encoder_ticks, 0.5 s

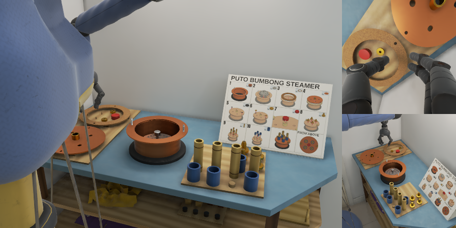R joints 83 8 -113 77 -65 -1 40, 782 72 102, -2 0 -100, -51 86 1, 50, tips 0 -37 176, 15 36 178, -15 36 178. Torso joints 907. Base. Camera -616 -450 696, 91 9 -40, 10 -100 0
2990,2138,757,2926,1308,2036,2500,50,0,-37,176,15,36,178,-15,36,178,907,0,0,2048

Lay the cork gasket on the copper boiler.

2971,2079,734,2837,1332,2050,2444,50,0,-36,176,15,36,178,-15,36,178,907,0,0,2048
